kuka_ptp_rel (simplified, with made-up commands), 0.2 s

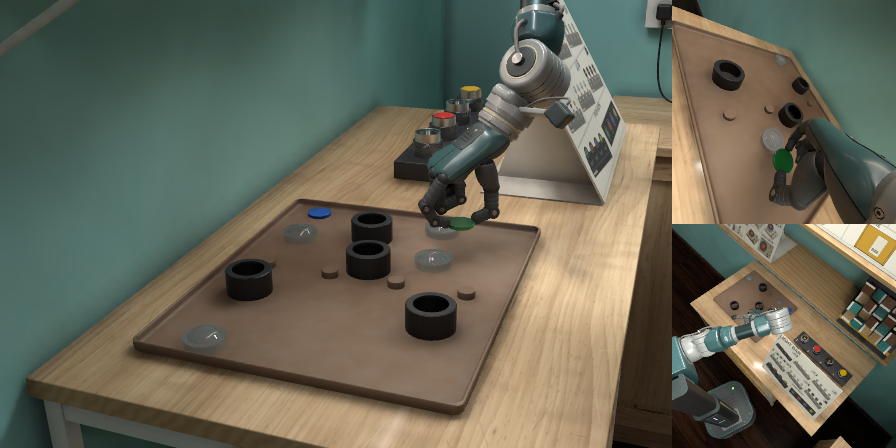R joints 46 114 -98 132 8 -39 108, 261 -460 44, 0 -1 -100, 81 -59 1, 19, tips 17 24 107, 17 69 108, 6 45 63, -10 42 56, -22 42 51. Torso joints 777. Base. Camera 1167 64 494, -71 -58 -39, -62 78 -3

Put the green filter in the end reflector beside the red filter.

PTP_REL {A1 0.58, A2 1.79, A3 -0.24, A4 -0.73, A5 3.01, A6 -2.41, A7 3.18}
GRIP(3.1)
